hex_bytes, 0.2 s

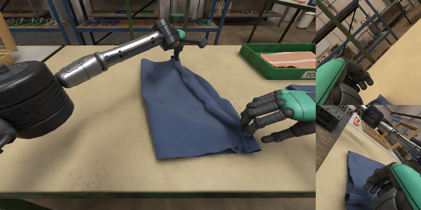R 223 256 171, -40 91 7, -90 -40 16, 38, tips 15 20 124, 21 73 125, 4 73 125, -13 74 122, -28 76 109. L 88 241 573, 12 88 46, -29 48 -83, 33, tips 15 -23 124, 21 -71 125, 4 -71 125, -12 -72 122, -27 -74 110. Base. Head 0 24. Camera 301, 0 69 72, 100 0 0

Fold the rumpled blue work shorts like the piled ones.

7D77E97708367D484C9798008008008008008008008008008008008008008008007A57FD7237C27FB8039D58008008008007F48008008008008008008007FE7F2800800800800800800
